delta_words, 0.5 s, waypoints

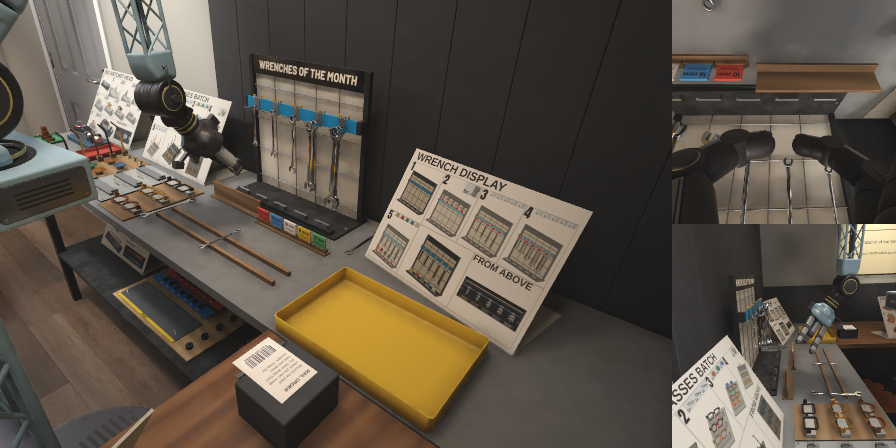R -283 424 1084, 38 78 50, -76 -5 65, 16, tips 0 -21 158, 30 125 157, 0 18 160, -30 125 157. Camera 1437, 1 48 88, 100 -3 0

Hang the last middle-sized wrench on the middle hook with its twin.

R left 184 down 68 away 6 tipnear 19 ccw 2 tipleft 26 close 1t500500500i500500500m500500500r500501500
